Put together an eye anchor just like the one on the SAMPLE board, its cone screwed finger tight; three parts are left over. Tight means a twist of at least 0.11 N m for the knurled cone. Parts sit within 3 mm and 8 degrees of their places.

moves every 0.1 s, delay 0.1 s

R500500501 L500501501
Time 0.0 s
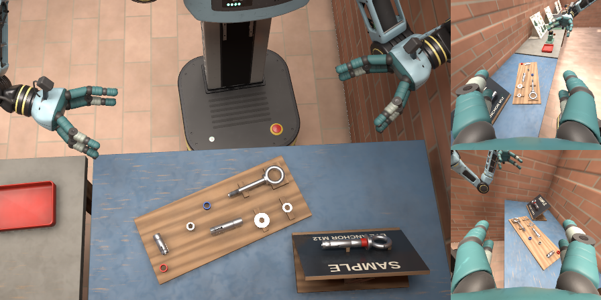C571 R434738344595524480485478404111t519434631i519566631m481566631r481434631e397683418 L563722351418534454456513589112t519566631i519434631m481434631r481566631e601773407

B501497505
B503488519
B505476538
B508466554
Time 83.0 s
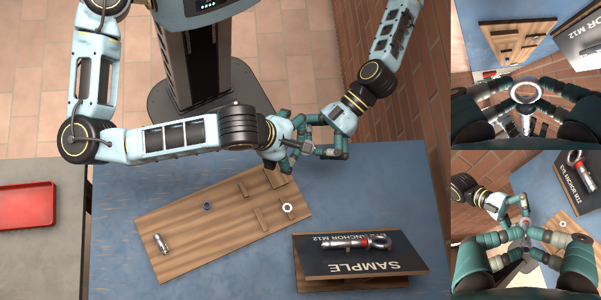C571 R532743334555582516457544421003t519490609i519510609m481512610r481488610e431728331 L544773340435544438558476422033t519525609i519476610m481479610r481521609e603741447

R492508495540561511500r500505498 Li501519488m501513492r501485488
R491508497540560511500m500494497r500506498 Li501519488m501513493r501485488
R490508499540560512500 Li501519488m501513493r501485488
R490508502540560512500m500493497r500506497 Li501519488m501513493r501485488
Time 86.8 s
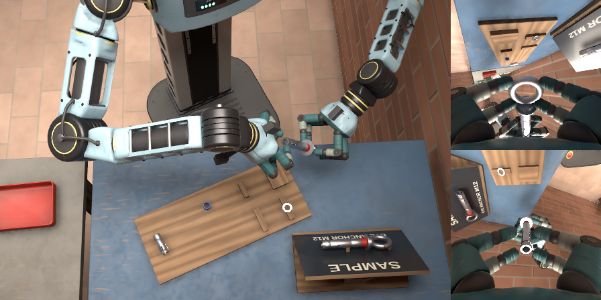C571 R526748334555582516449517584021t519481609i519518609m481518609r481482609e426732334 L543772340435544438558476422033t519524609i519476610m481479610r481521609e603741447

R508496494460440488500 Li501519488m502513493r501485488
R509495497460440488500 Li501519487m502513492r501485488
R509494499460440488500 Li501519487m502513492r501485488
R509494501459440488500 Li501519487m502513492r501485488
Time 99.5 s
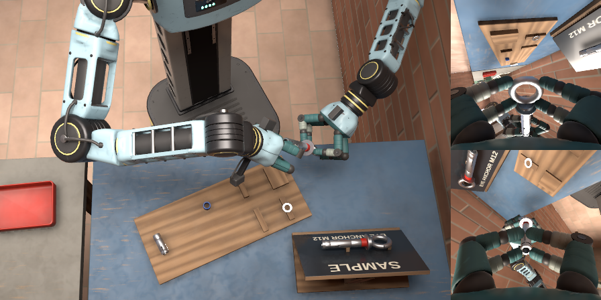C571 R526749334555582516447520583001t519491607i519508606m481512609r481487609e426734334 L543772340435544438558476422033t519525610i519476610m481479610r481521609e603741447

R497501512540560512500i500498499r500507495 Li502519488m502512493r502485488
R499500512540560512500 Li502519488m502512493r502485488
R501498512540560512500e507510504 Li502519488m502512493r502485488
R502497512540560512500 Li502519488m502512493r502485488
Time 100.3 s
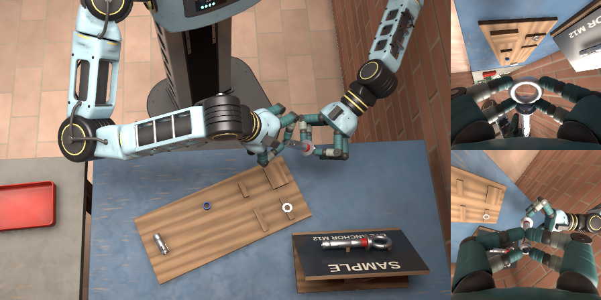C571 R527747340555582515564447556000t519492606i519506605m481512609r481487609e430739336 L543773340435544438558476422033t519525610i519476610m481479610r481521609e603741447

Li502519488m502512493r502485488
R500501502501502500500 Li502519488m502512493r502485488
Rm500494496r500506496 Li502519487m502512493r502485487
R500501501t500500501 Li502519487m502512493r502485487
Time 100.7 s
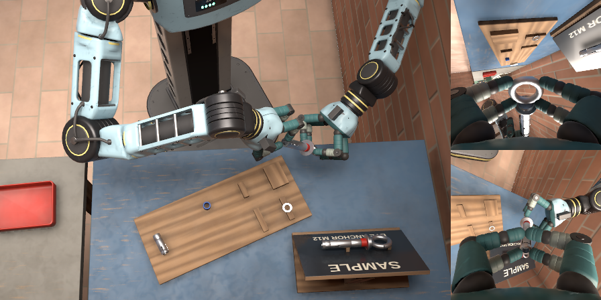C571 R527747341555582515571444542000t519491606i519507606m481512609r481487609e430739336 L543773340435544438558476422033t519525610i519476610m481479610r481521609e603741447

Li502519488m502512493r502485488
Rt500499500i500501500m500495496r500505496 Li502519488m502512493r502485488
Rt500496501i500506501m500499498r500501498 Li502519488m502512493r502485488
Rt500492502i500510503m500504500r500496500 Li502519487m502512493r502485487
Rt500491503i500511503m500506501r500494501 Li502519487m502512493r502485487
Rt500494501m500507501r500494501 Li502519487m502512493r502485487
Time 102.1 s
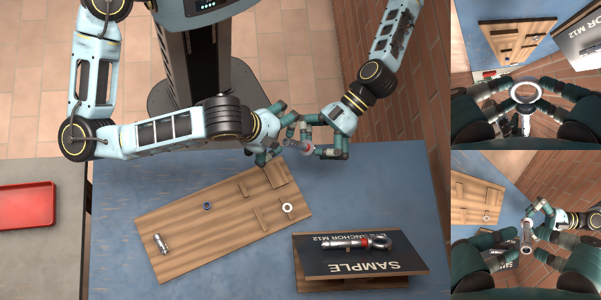C571 R526748339555582516541457580020t519482609i519519609m481519609r481481609e427737336 L543772340435544438558476422033t519525610i519476610m481479610r481521609e603741447

R497503490459440488500 Li502519488m502512493r502485487
R499502490459440489500 Li502519488m502512493r502485487
R501501489460440489500 Li502519488m502512493r502485487
R503500490460440489500 Li502519488m502512493r502485487
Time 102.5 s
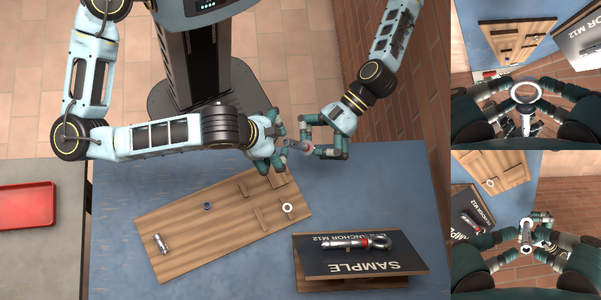C571 R525748335555582516473499596020t519482609i519519609m481519609r481481609e425735335 L543772340435544438558476422033t519525610i519476610m481479610r481521609e603741447

R505499491460440489500 Li502519488m502512493r502485487
R507497493459440488500 Li502519488m502512493r502485487
R508495495459439488500 Li502519488m502512493r502485487
R508494497459439488500 Li502519488m502512493r502485487
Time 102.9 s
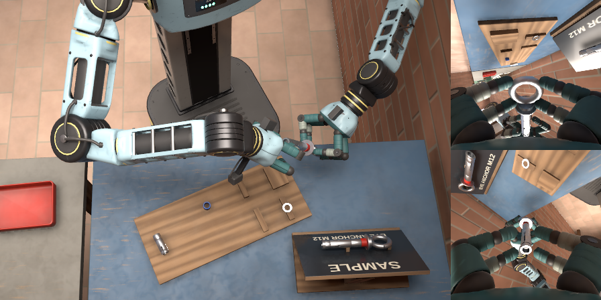C571 R528748333555582516423542548020t519482609i519519609m481519609r481481609e427732333 L543772340435544438558476422033t519525610i519476610m481479610r481521609e603741447

R509494499460440488500 Li502519488m502512493r502485487
R509494501460440488500 Li502519488m502512493r502485487
R509494503460440488500 Li502519488m502512494r502485488
R507493506459440488500 Li502519488m502512494r502485488
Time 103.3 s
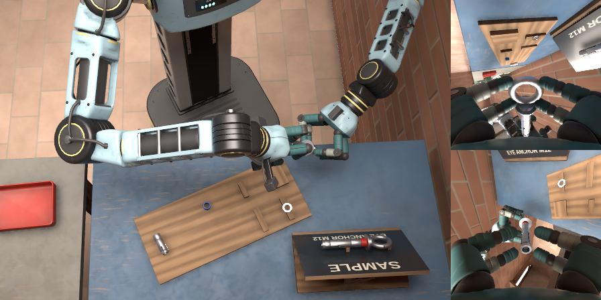C571 R531746332555582516424557467020t519482609i519519609m481519609r481481609e430729332 L543772340435544438558476422033t519525610i519476610m481479610r481521609e603741447

R506494508460440488500 Li502519488m502512493r502485487
R504495510460440488500 Li502519488m502512493r502485487
R503496511460440488500 Li502519488m502512493r502485487
R501497512460440488500 Li502519488m502512493r502485487
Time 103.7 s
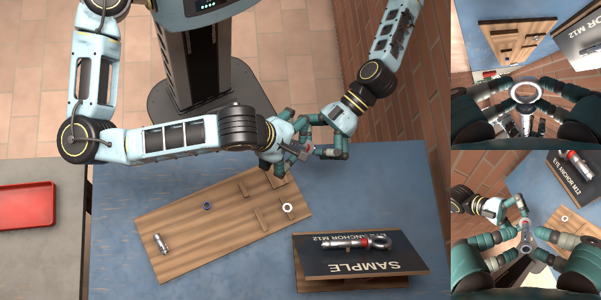C571 R533744335555582516476533409020t519482609i519519609m481519609r481481609e432727331 L543772340435544438558476422033t519525610i519476610m481479610r481521609e603741447

R499498512460440488500 Li502519488m502512493r502485487
R497500512460439488500 Li502519488m502512493r502485487
R495501512460439489500 Li502519488m502512493r502485487
R494503510460440489500 Li502519488m502512493r502485487
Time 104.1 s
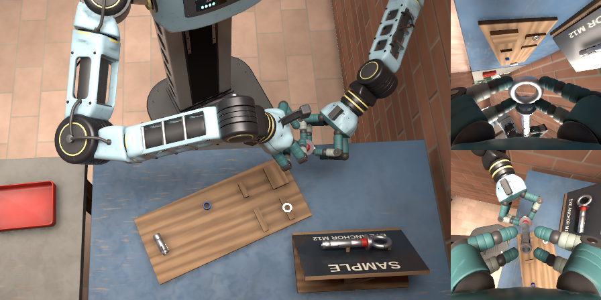C571 R532743339555582516544487411020t519482609i519519609m481519609r481481609e431726330 L543772340435544438558476422033t519525610i519476610m481479610r481521609e603741447

R493505509460440489500 Li502519488m502512493r502485487
R494506507467450490500 Li502519488m502512493r502485487
R495504505479468494500 Li502519488m502512493r502485487
Li502519488m502512493r502485487
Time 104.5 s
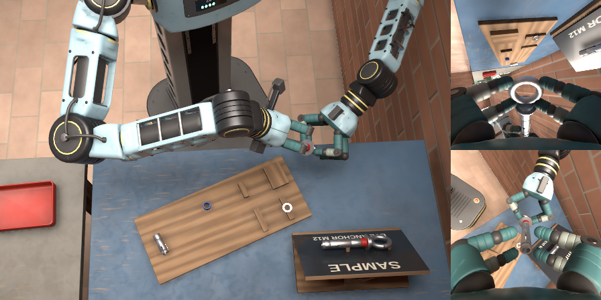C571 R530745341555582516580454462020t519482609i519519609m481519609r481481609e428726331 L543772340435544438558476422033t519525610i519476610m481479610r481521609e603741447

Li502519488m502512493r502485487
Li502519488m502512493r502485487
Li502519488m502512493r502485487
Rt500505500i500495500m500495500r500505500 Li502519488m502512493r502485487
Li502519488m502512493r502485487
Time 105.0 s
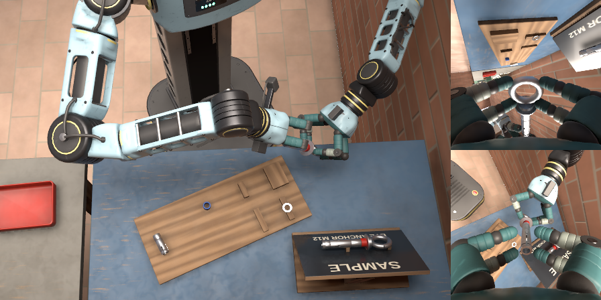C571 R530745341555582516581452466019t519482609i519518609m481518609r481482609e428726331 L543772340435544438558476422033t519525610i519476610m481479610r481521609e603741447

R500500501t500505500i500495500m500495500r500505500 Li502519488m502512493r502485487
Rt500505500i500495500m500495500r500505500 Li502519488m502512493r502485487
Rt500502500i500498500m500497500r500503500 Li502519488m502512493r502485487
Rt500502498i500497498m500498498r500503498 Li502519488m502512493r502485487
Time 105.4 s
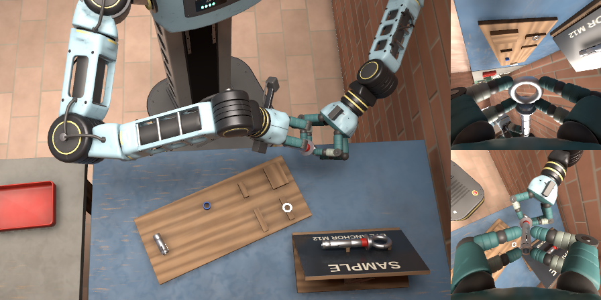C571 R530745341555582516581453465007t519489609i519512609m481513609r481487610e428726331 L543773340435544438558476422033t519525610i519476610m481479610r481521609e603741447

R500501500502503501500t500501498i500497497m500497497r500504497 Li502519488m502512493r502485487
R503499499513519504500t500502499i500496498m500496498r500505497 Li502519488m502512493r502485487
R505498496525538507500m500495498 Li502519488m502512493r502485487
R507497494535552510500t500502499i500497499m500494497r500505497 Li502519488m502512493r502485487
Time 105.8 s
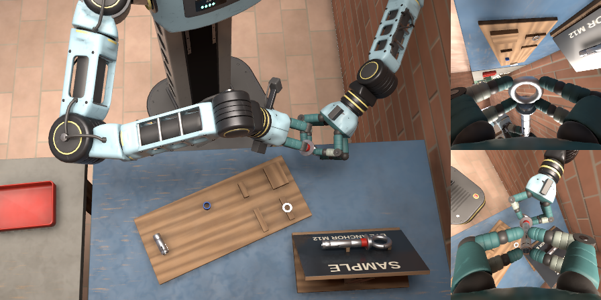C571 R531744340555582516575461447002t519490608i519509607m481513609r481488609e429726330 L543773340435544438558476422033t519525610i519476610m481479610r481521609e603741447

R506498492539558511500t500502499r500506497e509507501 Li502519488m502512493r502485487
R505499491540560511500i500498499m500493496r500507496 Li502519488m502512493r502485487
R503501490540561511500t500502499i500498498 Li502519488m502512493r502485487
R501502490539561512500t500501500i500498499 Li502519488m502512493r502485487
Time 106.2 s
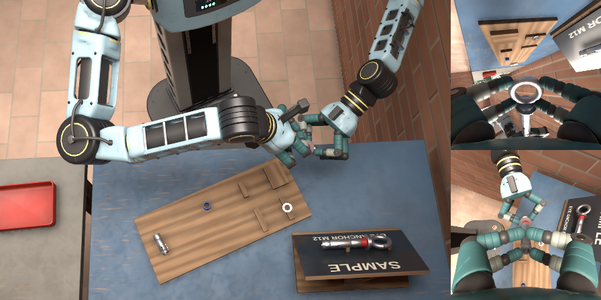C571 R533744337555582516515510402000t519492607i519507606m481513609r481488609e432727331 L543773340435544438558476422033t519525610i519476610m481479610r481521609e603741447

R500503490539561512500t500498502i500503503m500497500r500503500 Li502519488m502512493r502485487
R498504491539561511500 Li502519488m502512493r502485487
R496506492540561511500m500496500r500504500 Li502519488m502512493r502485487
R493507493540561511500t500499501 Li502519488m502512494r502485487
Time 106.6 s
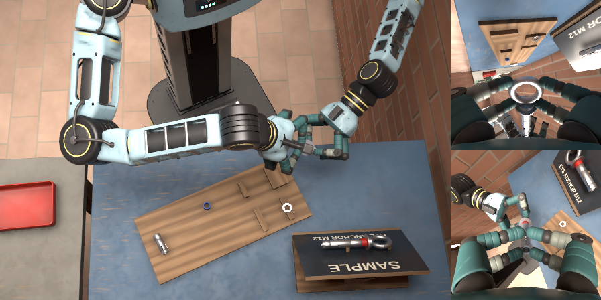C571 R533744334555582516455545422002t519491608i519509608m481513610r481488610e432729331 L544773340435544438558476422033t519525610i519476610m481479610r481521609e603741447

R492508494540560512500m500495499 Li502519488m502512494r502485487
R491508497540560512500r500505498 Li502519488m502512494r502485488
R491509499540560512500m500494498 Li502519488m502512494r502485487
R490508502539561512500m500494497r500506497 Li502519488m502512494r502485487
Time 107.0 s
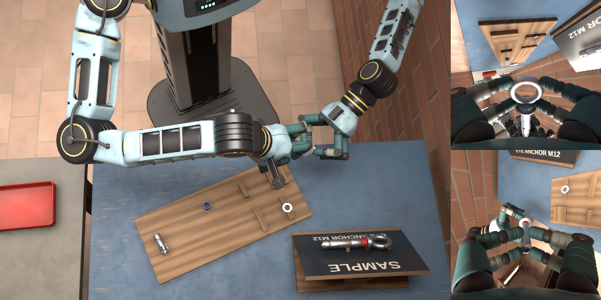C571 R530747332555582517417556494003t519490609i519510609m481512611r481488611e430731332 L544773340435544438558476422033t519525610i519476610m481479610r481521609e603741447

R490508504539561512500 Li502519488m502512494r502485487
R491507507539561512500m500493496 Li502519488m502512494r502485487
R492506509540561512500r500507496 Li502519488m502512494r502485487
R494505510540560512500r500508496 Li502519488m502512494r502485487
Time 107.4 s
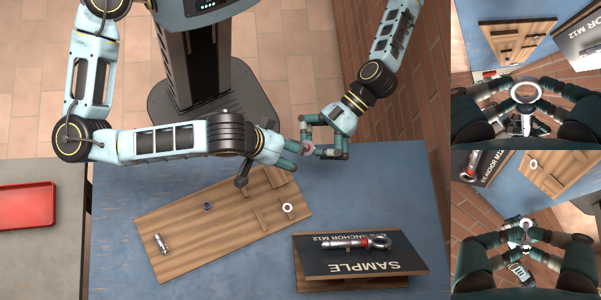C571 R527748333555582516435530570003t519490609i519510609m481512611r481487611e427733334 L544773340435544438558476422033t519525610i519476610m481479610r481521609e603741447

R495504511540560512500m500492495r500508495 Li502519488m502512494r502485487
R497502512540560512500r500509495e502511505 Li502519488m502512494r502485487
R498501513540561512500r500509494 Li502519488m502512494r502485487
R501499513540561512500 Li502519488m502512494r502485487
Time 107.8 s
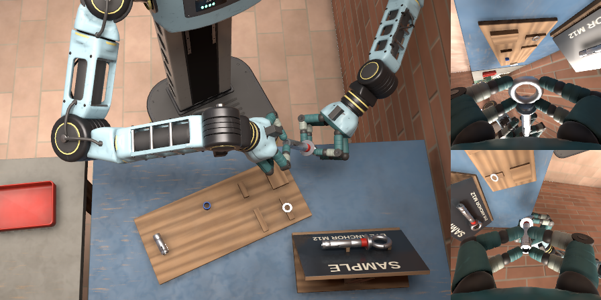C571 R525749337555582516496484599003t519490609i519510609m481512610r481487611e426736335 L544773340435544438558476422033t519525610i519476610m481479610r481521609e603741447

R503498512540560512500m500491494r500510493 Li502519488m502512494r502485487
R505497511540560512500 Li502519488m502512494r502485487
R506497510538557511500r500511492 Li502519488m502512493r502485487
R505498507528541508500m500490493 Li502519488m502512493r502485487
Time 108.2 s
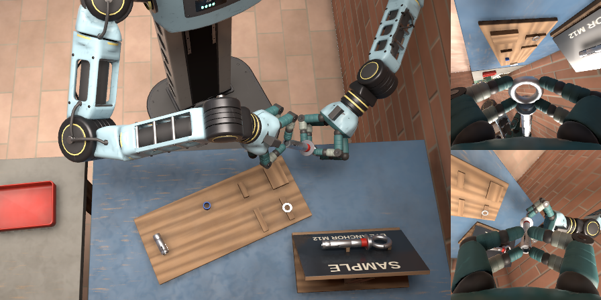C571 R527747340555582515560449562003t519490609i519510609m481512610r481488611e429739336 L544773340435544438558476422033t519525610i519476610m481479610r481521609e603741447

Li502519488m502512494r502485487
Rr500512491 Li502519488m502512494r502485487
Rm500489492 Li502519488m502512494r502485487
R500502502500500500500 Li502519488m502512494r502485487
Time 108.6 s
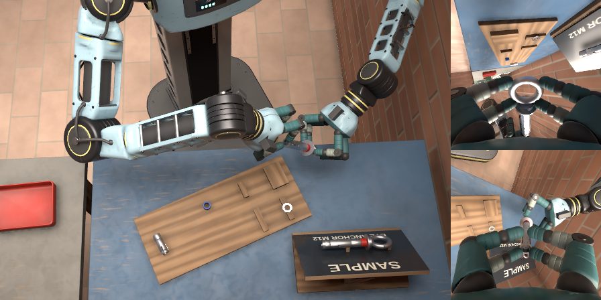C571 R527747341555582516572444542003t519490609i519510609m481512610r481488611e431739336 L544773340435544438558476422033t519525610i519476610m481479610r481521609e603741447

Rr500513490 Li502519488m502512494r502485487
Rm500488491 Li502519488m502512494r502485487
Rr500513489 Li502519488m502512494r502485487
Rt500491500i500509500m500497492r500505490 Li502519488m502512494r502485487
Rm500498492r500504490 Li502519488m502512494r502485487
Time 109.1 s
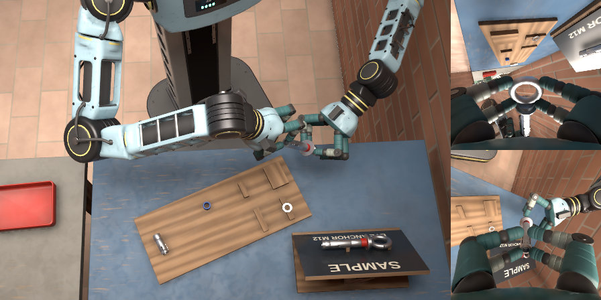C571 R528747341555582516572444541006t519489609i519511609m481512610r481488610e431740337 L543773340435544438558476422033t519525610i519476610m481479610r481521609e603741447

Rm500499493r500503491 Li502519488m502512494r502485487
Rm500499496r500502494 Li502519488m502512493r502485487
Rm500500497r500500496 Li502519488m503512493r502485487
Rm500502501r500497501 Li502519488m503512493r502485487
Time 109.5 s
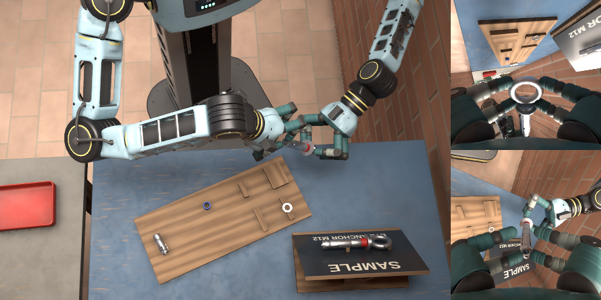C571 R528747341555582516572444542021t519481609i519519609m481512604r481489602e431740337 L543772340435544438558476422033t519525610i519476610m481479610r481521609e603741447

R497501499493490498500m500505505r500494506 Li502519488m503512494r502485487
R494502497481471495500m500505505r500494506 Li502519488m503512494r502485487
R493503494469453491500m500504504r500495505 Li502519488m503512494r502485487
R493504493462442489500 Li502519488m503512493r502485487
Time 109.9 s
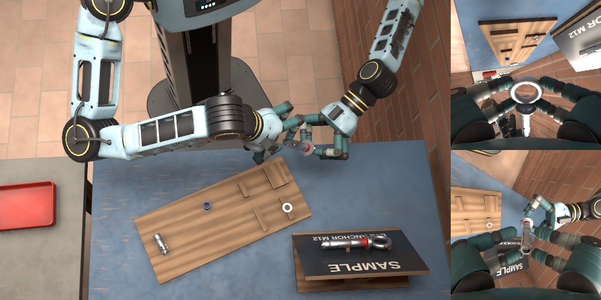C571 R526748340554582516555450567021t519481609i519519609m481517608r481483608e429738336 L543772340435544438558476422033t519525610i519476610m481479610r481521609e603741447

R495504491460439488500 Li502519488m503512493r502485487
R497503490459439488500 Li502519488m503512494r502485487
R500502489459439488500 Li502519488m503512494r502485487
R502501489459439488500 Li502519488m503512494r502485487
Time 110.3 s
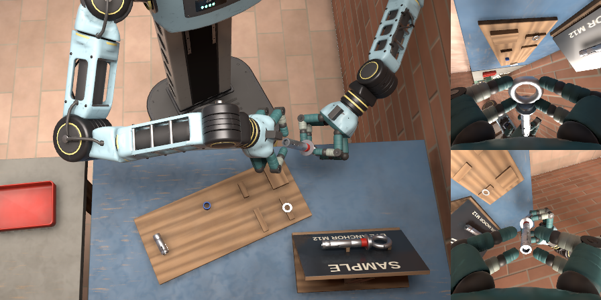C571 R525749336555582516489488599021t519481609i519519609m481518609r481482609e426736335 L543772340435544438558476422033t519525610i519476610m481479610r481521609e603741447

R503499490459438488500 Li502519488m503512493r502485487
R505498491459438488500 Li502519488m503512493r502485487
R506497493459438488500 Li502519488m503512494r502485487
R508496495459439488500 Li502519488m503512494r502485487
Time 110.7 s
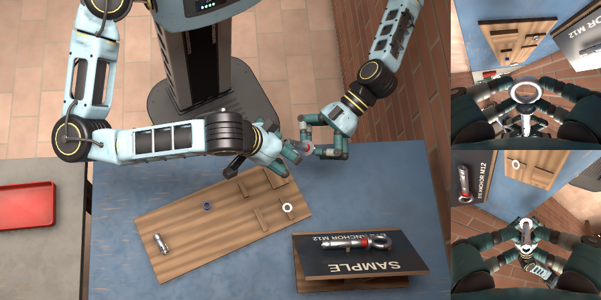C571 R527748333554582517430534563021t519481609i519519609m481518609r481482609e427733334 L543772340435544438558476422033t519525610i519476610m481479610r481521609e603741447

R509495497459439487500 Li502519488m503512494r502485487
R509494499459439487500 Li502519488m503512493r502485487
R509493502459438487500 Li502519488m503512493r502485487
R509493504459438488500 Li502519488m503512494r502485487
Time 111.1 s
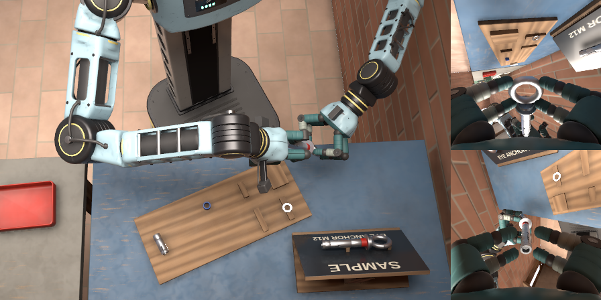C571 R530746332554582516419557483021t519481609i519519609m481518609r481482609e430730332 L543772340435544438558476422033t519525610i519476610m481479610r481521609e603741447

R508493506459439488500 Li502519488m503512494r502485487
R506495508459439488500 Li502519488m503512494r502485487
R504495510459439487500 Li502519488m503512493r502485487
R502496512459438488500 Li502519488m503512493r502485487
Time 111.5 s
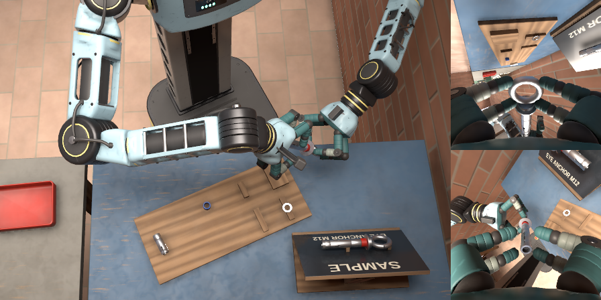C571 R533744334554582516465539415021t519481609i519519609m481518609r481482609e432728331 L543772340435544438558476422033t519525610i519476610m481479610r481521609e603741447

R500497512460438488500 Li502519488m503512494r502485487
R498498513460438488500 Li502519488m503512494r502485487
R496500512460438488500 Li502519488m503512494r502485487
R494502512460439488500 Li502519488m503512493r502485487
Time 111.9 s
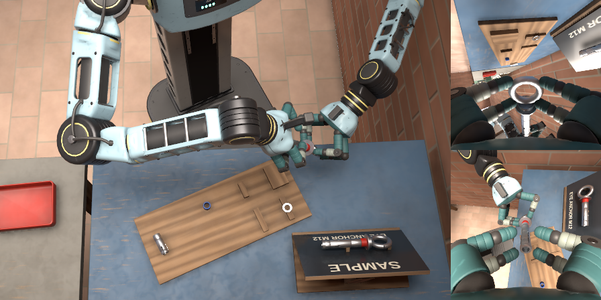C571 R533744338555582516535495406021t519481609i519519609m481518609r481482609e431726330 L543772340435544438558476422033t519525610i519476610m481479610r481521609e603741447

R493504510459439488500 Li502519488m503512493r502485487
R492506509459439488500 Li502519488m503512494r502485487
R494506507466449490500 Li502519488m503512494r502485487
R495504504479467494500 Li502519488m503512494r502485487
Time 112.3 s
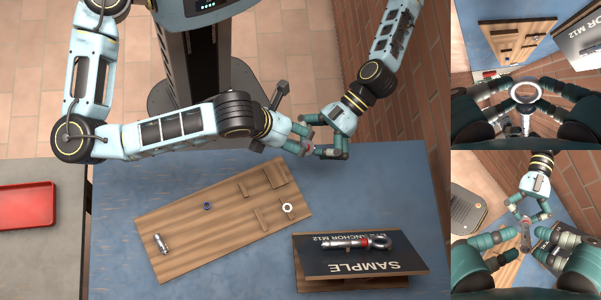C571 R531745341555582515579454460021t519481609i519519609m481518609r481482609e428726331 L543772340435544438558476422033t519525610i519476610m481479610r481521609e603741447

R498502502 Li502519488m503512493r502485487
Li502519488m503512493r502485487
Li502519488m503512493r502485487
Li502519488m503512494r502485487
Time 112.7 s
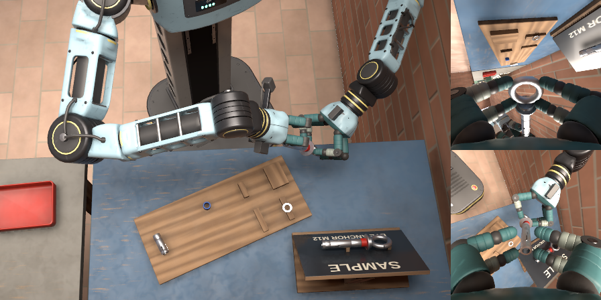C571 R530745341555582516583450475021t519481609i519519609m481518609r481482609e428726331 L543772340435544438558476422033t519525610i519476610m481479610r481521609e603741447

Rt500505500i500495500m500495500r500505500 Li502519488m503512494r502485487
Li502519488m503512494r502485487
R499500501t500505500i500495500m500495500 Li502519488m503512493r502485487
Rt500505500i500495500m500495500r500505500 Li502519488m503512493r502485487
Rt500501500i500499500m500499500r500501500 Li502519488m503512493r502485487
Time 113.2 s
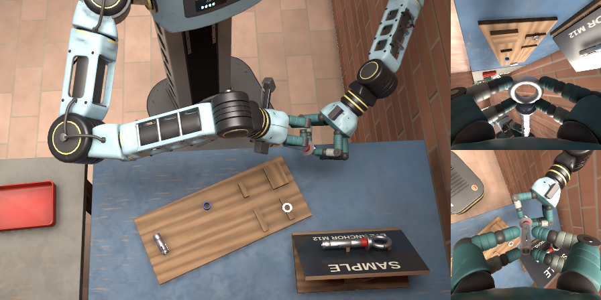C571 R530745341555582516583450475011t519486609i519514609m481514609r481486609e428726331 L543772340435544438558476422033t519525610i519476610m481479610r481521609e603741447

Rt500502499i500497498m500497498r500503498 Li502519488m503512494r502485487
R500500501502503501500t500500498m500497497 Li502519488m503512494r502485487
R502499499512519504500t500503498i500496497m500495497r500505497 Li502519488m503512494r502485487
R505497498524537507500i500496498 Li502519488m503512493r502485487
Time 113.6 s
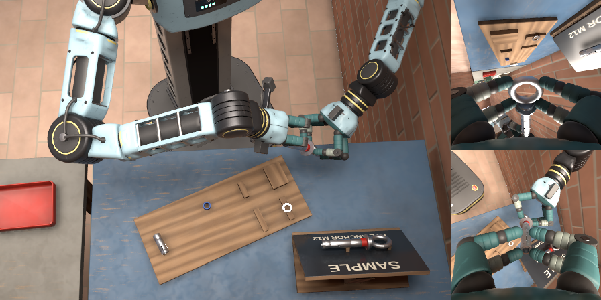C571 R530745341555582516583451472006t519488608i519511608m481512608r481487609e428726331 L543772340435544438558476422033t519525610i519476610m481479610r481521609e603741447

R507497495533551510500m500494497r500506497 Li502519488m503512493r502485487
R507497494537556511500t500502499i500497499r500507496e511505500 Li502519488m503512494r502485487
R506498492538557511500m500493496e509506501 Li502519488m503512494r502485487
R504500491538558511500i500498499m500492495r500508495e507508502 Li502519488m503512494r502485487
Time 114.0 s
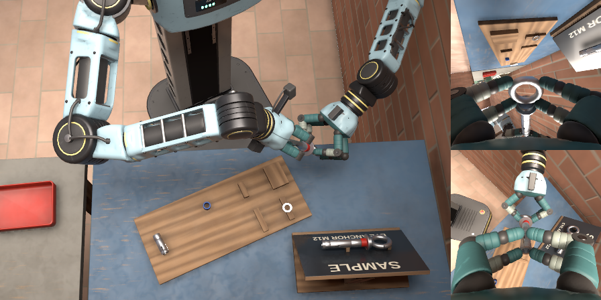C571 R532744339554583516556479420000t519491607i519508606m481512609r481487609e432727330 L543773340435544438558476422033t519525610i519476610m481479610r481521609e603741447

R502501490538558511500t500501500i500498499e504504501 Li502519488m503512493r502485487
R501502491538558511500e502504501 Li502519488m503512493r502485487
R499503490538558511500e500505502 Li502519488m503512494r502485487
R497504491538558511500i500500499m500493495r500507496 Li502519488m503512494r502485487
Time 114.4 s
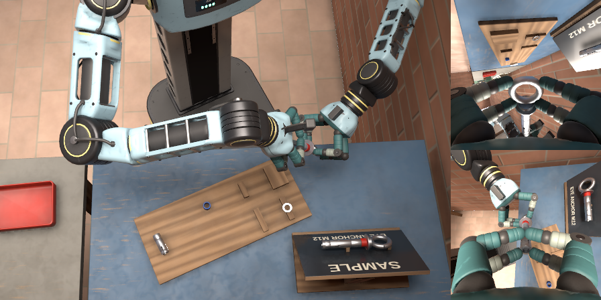C571 R533744336554582517493524403000t519492607i519506605m481512609r481487609e433728331 L543773340435544438558476422033t519525610i519476610m481479610r481521609e603741447

R495506492538558511500t500498503i500504504m500497500r500503501 Li502519488m503512494r502485487
R493507493537558511500 Li502519488m503512494r502485487
R492507495537558511500t500498502r500504500 Li502519488m503512494r502485487
R491508497538558512500m500496499 Li502519488m503512494r502485487
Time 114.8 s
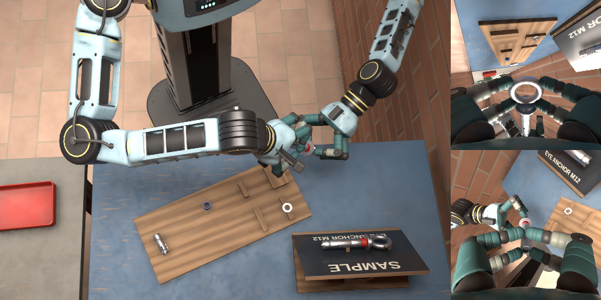C571 R532746333555582517435554446002t519490609i519509608m481513610r481488610e431730332 L544773340435544438558476422033t519525610i519476610m481479610r481521609e603741447

R491508500538558511500m500495498r500504499 Li502519488m503512493r502485487
R491507502538558511500 Li502519488m503512493r502485487
R491507504538558511500m500494497r500505498 Li502519488m503512494r502485487
R491506506538558512500 Li502519488m503512494r502485487
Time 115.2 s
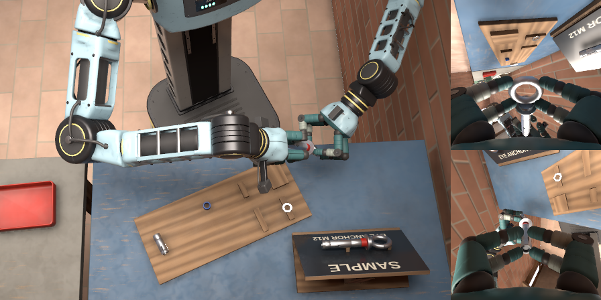C571 R529748332555582516417551523004t519490609i519510609m481512611r481488611e428733333 L544773340435544438558476422033t519525610i519476610m481479610r481521609e603741447

R492506508539558512500r500506497 Li502519488m503512494r502485487
R494505509537555511500m500493496 Li502519488m503512494r502485487
R496504508526540508500r500507496 Li502519488m503512494r502485487
Li502519488m503512494r502485487
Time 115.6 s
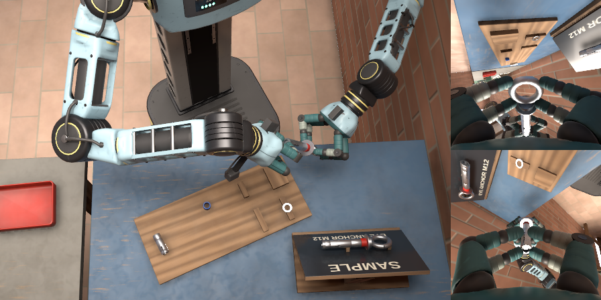C571 R526749334555582516450518585004t519490609i519510609m481512611r481488611e426735335 L544773340435544438558476422033t519525610i519476610m481479610r481521609e603741447

R499502503505507502500m500492495r500507495 Li502519488m503512494r502485487
Rr500508495 Li502519488m503512494r502485487
Rm500491495 Li502519488m503512494r502485487
Rm500491494r500509494 Li502519488m503512494r502485487
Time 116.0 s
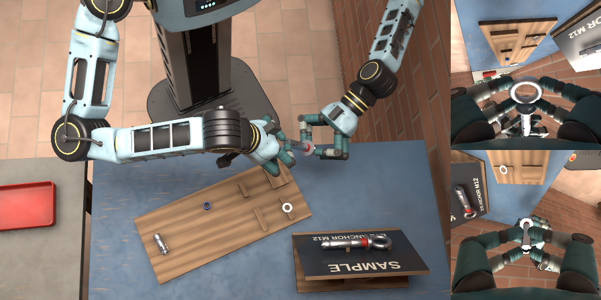C571 R526749335555582516460509591004t519490609i519510609m481512610r481488611e426735335 L544773340435544438558476422033t519525610i519476610m481479610r481521609e603741447

R500502503503505501500 Li502519488m503512494r502485487
R499502505510516503500m500490494 Li503519488m503512494r502485487
R499502506517526505500m500490493r500510493 Li503519488m503512494r502485487
R499501508521531507500 Li503519488m503512494r502485487
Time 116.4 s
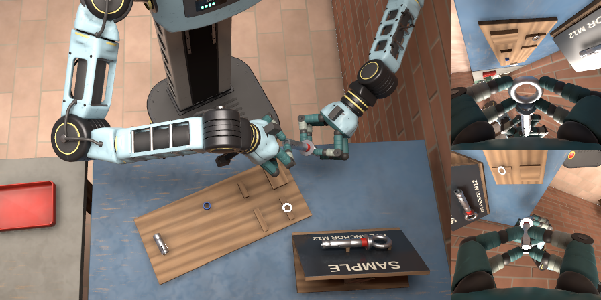C571 R526749335555582516469503595004t519490609i519510609m481512610r481488611e426735335 L544773340435544438558476422033t519525610i519476610m481479610r481521609e603741447

R499501508522533507500m500489493r500510492 Li503519488m503512494r502485487
R500500508522533507500r500511492 Li503519488m503512494r502485487
R501500508522534507500m500489492e506508503 Li503519488m503512494r502485487
R501499508522534507500m500488492r500511491 Li503519488m503512494r502485487
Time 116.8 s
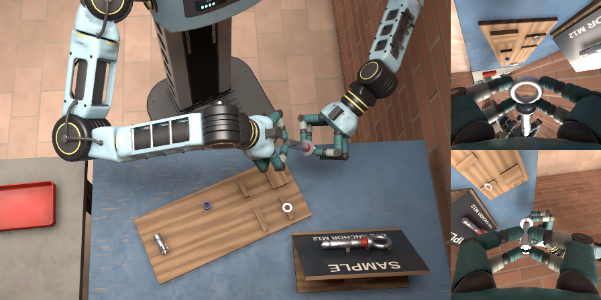C571 R526749337555582516507477597004t519490609i519510609m481512610r481488611e427737336 L543773340435544438558476422033t519525610i519476610m481479610r481521609e603741447

R501500507519528506500r500512491 Li503519488m503512494r502485487
R501500505m500488491r500512490 Li503519488m503512494r502485487
Rm500487491 Li503519488m503512494r502485487
R500501502502502500500r500513490 Li503519488m503512494r502485487
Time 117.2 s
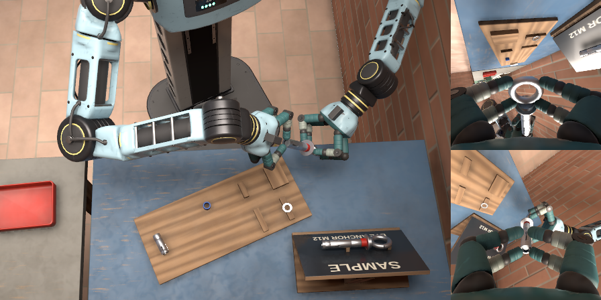C571 R526749339555582516535461585004t519490609i519510609m481512610r481488611e428738336 L543773340435544438558476422033t519525610i519476610m481479610r481521609e603741447

Rr500513489 Li503519488m503512494r502485487
Rm500487490r500514489 Li503519488m503512494r502485487
R500501501500501501500m500486490 Li503519488m503512494r502485487
R501501502504506502500r500514488 Li503519488m503512494r502485487
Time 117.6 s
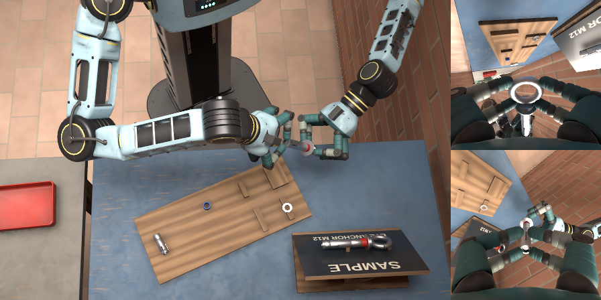C571 R526748339555582516536460584004t519490609i519510609m481512610r481488610e428739337 L543773340435544438558476422033t519525610i519476610m481479610r481521609e603741447

R501500503508512503500m500486489r500515488 Li503519488m503512494r502485487
R502500504511517503500m500485489r500515487 Li503519488m503512494r502485487
R502500504512518503500 Li503518488m503512494r502485487
R501500504509513502500 Li503518488m503512494r502485487
